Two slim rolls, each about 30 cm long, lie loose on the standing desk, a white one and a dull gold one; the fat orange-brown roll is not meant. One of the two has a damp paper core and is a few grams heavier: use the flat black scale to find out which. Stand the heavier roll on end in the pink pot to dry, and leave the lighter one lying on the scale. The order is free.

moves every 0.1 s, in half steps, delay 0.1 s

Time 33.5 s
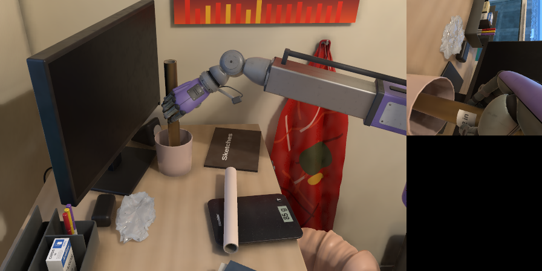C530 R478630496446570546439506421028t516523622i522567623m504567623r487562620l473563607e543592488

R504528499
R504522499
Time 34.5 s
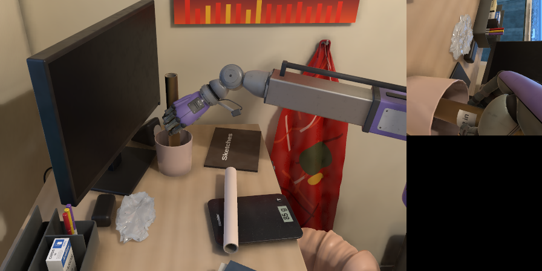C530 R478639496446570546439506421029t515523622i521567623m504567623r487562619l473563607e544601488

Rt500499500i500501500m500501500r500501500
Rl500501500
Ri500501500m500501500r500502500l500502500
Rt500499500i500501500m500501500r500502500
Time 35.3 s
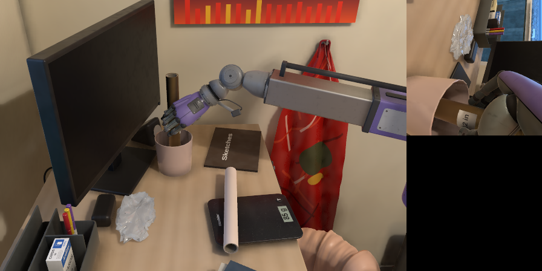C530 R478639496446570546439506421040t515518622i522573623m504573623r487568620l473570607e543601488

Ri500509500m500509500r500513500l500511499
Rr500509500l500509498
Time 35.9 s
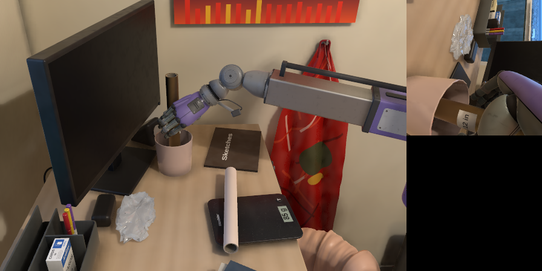C530 R478639496446570546439506421058t515511622i521584623m504584623r487584620l473586605e543601488

R531486475
R549474459
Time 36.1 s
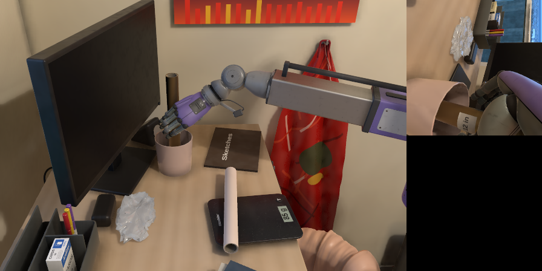C530 R480638494446570546439506421058t515511622i521584623m504584623r487584620l473586605e545601487

R560464449
R565458446
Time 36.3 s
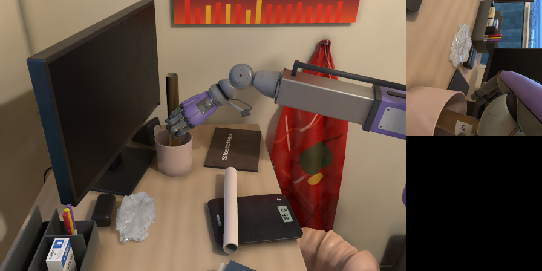C530 R485635489446570546439506421058t515511622i521584623m504584623r487584620l473586605e550599483

R562454449
R552454457
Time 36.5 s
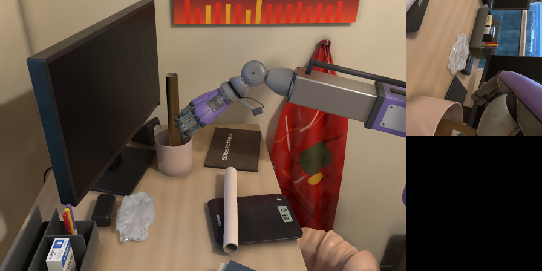C530 R492630484446570547439506421058t515511622i521584623m504584623r487584620l473586605e557596478

R542460463
R526474479
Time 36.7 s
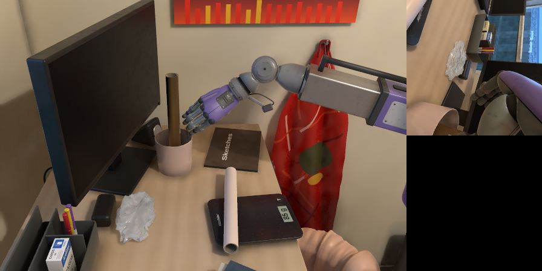C530 R498626479446570547439506421058t515511622i521584623m504584623r487584620l473586605e562592473

hold
hold
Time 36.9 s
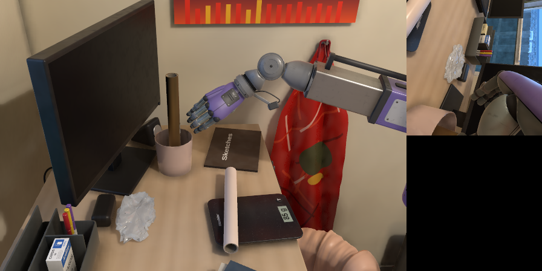C530 R500624477446570547439506421058t515511622i521584623m504584623r487584620l473586605e565589471

hold
hold
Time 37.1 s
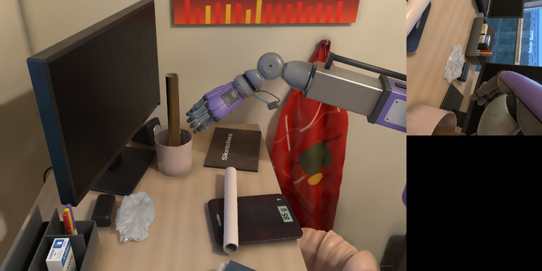C530 R499624477446570547439506421058t515511622i521584623m504584623r487584620l473586605e565589471

hold
hold
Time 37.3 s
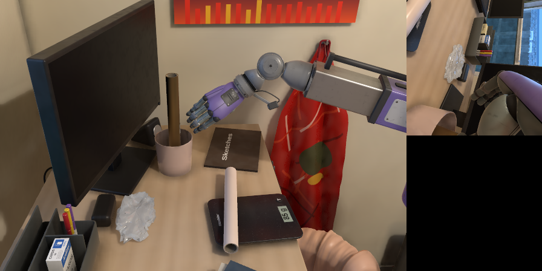C530 R499624477446570546439506421058t515511622i521584623m504584623r487584620l473586605e565589471

hold
hold
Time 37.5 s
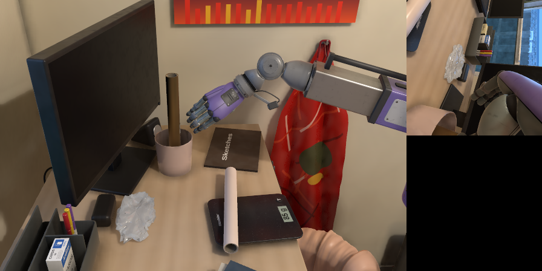C530 R499624477446570546439506421058t515511622i521584623m504584623r487584620l473586605e565589471

hold
hold
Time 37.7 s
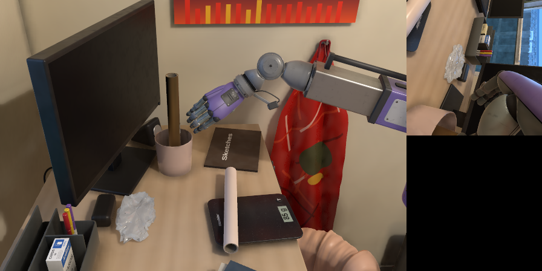C530 R499624477446570546439506421058t515511622i521584623m504584623r487584620l473586605e565589471

done
